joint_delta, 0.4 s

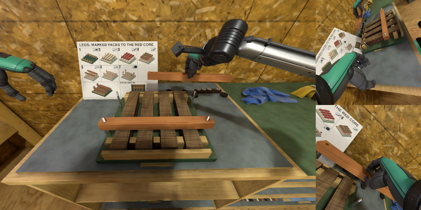R joints 112 49 -83 112 49 -74 66, 619 -133 561, 37 0 -93, 93 1 37, 20, tips 16 41 122, 21 75 125, 4 77 126, -12 69 121, -28 73 109. L joints 72 75 -26 90 111 -99 -44, 474 390 558, 0 0 -100, -44 90 0, 55, tips 15 -12 124, 21 -82 126, 4 -81 125, -13 -82 122, -28 -84 109. Torso joints 169. Base. Head 0 26. Camera 190 0 742, 78 0 -63, 0 -100 0

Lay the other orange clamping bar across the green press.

R514354496501480395603485t504531483i499477493m500485495r500500500 L497502500501501503499499t500500500i500500500m500499500r500500500l500500500 B500500500
